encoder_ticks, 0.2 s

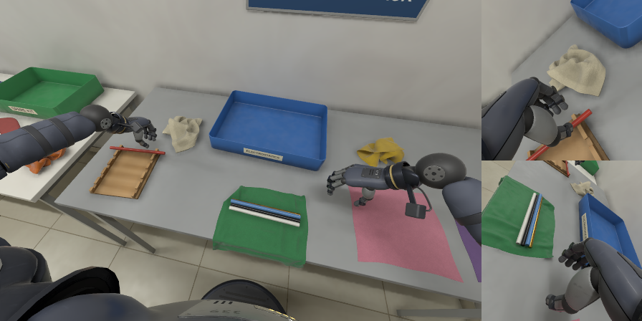R joints 21 59 -27 113 83 -69 -36, 442 -241 122, 0 0 -100, 38 92 0, 60, tips 15 9 124, 21 84 125, 4 84 125, -13 84 121, -28 87 109. L joints 56 72 -72 88 72 -39 15, 570 447 99, 1 -1 -100, -99 10 -1, 23, tips 15 -28 124, 21 -66 125, 4 -66 125, -13 -66 122, -27 -68 109. Torso joints 787. Base. Head 10 52. Camera 124 13 641, 60 11 -79, 17 -98 0
2292,2714,1742,3338,2993,1268,1644,60,15,9,124,21,84,125,4,84,125,-13,84,121,-28,87,109,2684,2869,1231,3047,2862,1610,2214,23,15,-28,124,21,-66,125,4,-66,125,-13,-66,122,-27,-68,109,787,0,0,2048,2162,2641

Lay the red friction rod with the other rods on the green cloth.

2292,2714,1741,3338,2993,1267,1644,60,15,9,124,21,84,125,4,84,125,-13,85,121,-28,87,109,2666,2861,1240,2946,2971,1636,2065,23,15,-28,124,21,-65,125,4,-65,125,-13,-66,122,-27,-68,109,787,0,0,2048,2163,2640
